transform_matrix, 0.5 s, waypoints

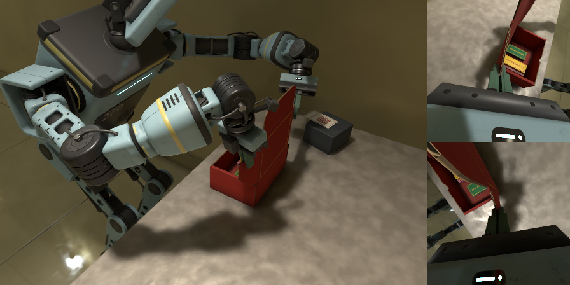R 635 -130 187, 10 25 -96, 94 -34 1, 2. L 650 162 163, 18 -75 -63, -98 -22 -1, 2. Base. Camera 873 -723 727, -39 69 -61, 87 49 0
right matrix: 0.325 0.941 0.100 0.635 0.907 -0.340 0.248 -0.130 0.267 0.010 -0.964 0.187; gripper: 0.002
left matrix: 0.132 -0.975 0.176 0.650 -0.618 -0.220 -0.755 0.162 0.775 -0.009 -0.632 0.163; gripper: 0.002
base: 0.000 0.000 0.000

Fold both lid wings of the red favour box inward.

right matrix: 0.746 0.631 0.211 0.613 0.608 -0.776 0.169 -0.115 0.270 0.002 -0.963 0.187; gripper: 0.000
left matrix: 0.436 -0.737 0.516 0.617 -0.465 -0.676 -0.572 0.146 0.770 0.009 -0.638 0.162; gripper: 0.000
